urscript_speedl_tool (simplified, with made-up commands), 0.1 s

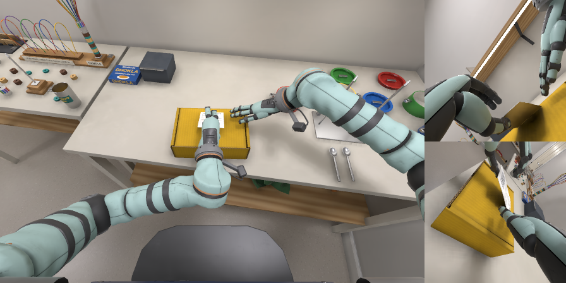R 143 471 359, 5 100 7, -93 2 36, 25, tips 47 87 62, 23 121 81, 3 128 86. L -4 415 323, -5 64 77, 3 77 -64, 25, tips 12 -21 104, 17 -58 105, 4 -58 105. Base. Head 0 52. Camera 552, 0 85 53, 100 0 0

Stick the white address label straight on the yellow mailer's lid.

right: speedl(in_tool([0.000, 0.000, 0.000, 0.03, -0.04, 0.00]), a=5)
right: rq_move(177)
right: set_thumb([0.000, 0.000, 0.000])
right: set_index([0.000, 0.000, 0.000])
right: set_middle([0.000, 0.000, 0.000])
left: speedl(in_tool([0.000, 0.049, 0.030, 0.00, 0.00, 0.00]), a=5)
left: rq_move(173)
left: set_thumb([0.000, 0.000, 0.000])
left: set_index([0.000, 0.000, 0.000])
left: set_middle([0.000, 0.000, 0.000])
set_base([0.000, 0.000, 0.00])
set_head([0.00, 0.00])
